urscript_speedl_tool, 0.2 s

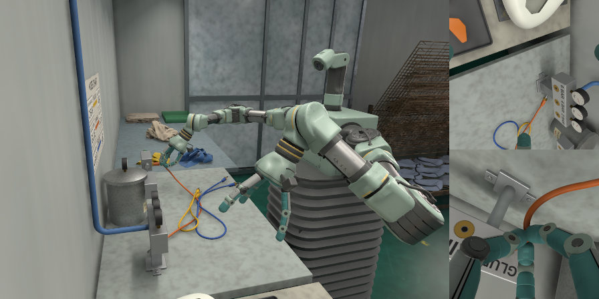R -268 486 1366, -59 79 -17, 28 0 -96, 2, tips 0 -5 146, 10 4 146, -9 8 147. L 65 337 629, -49 87 -10, -69 -46 -56, 142, tips 0 82 147, 71 -41 147, -71 -41 147. Base. Camera 608, 1 29 96, 100 -3 0

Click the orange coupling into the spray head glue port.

speedl(in_tool([0.009, -0.003, -0.007, 0.00, 0.00, 0.00]), a=5) # right
rq_move(166) # right
set_thumb([0.000, 0.000, 0.000]) # right
set_index([0.000, 0.000, 0.000]) # right
set_middle([0.000, 0.000, 0.000]) # right
speedl(in_tool([0.000, 0.000, 0.000, 0.00, 0.00, 0.00]), a=5) # left
rq_move(0) # left
set_thumb([0.000, 0.000, 0.000]) # left
set_index([0.000, 0.000, 0.000]) # left
set_middle([0.000, 0.000, 0.000]) # left
set_base([0.001, 0.000, 0.00])
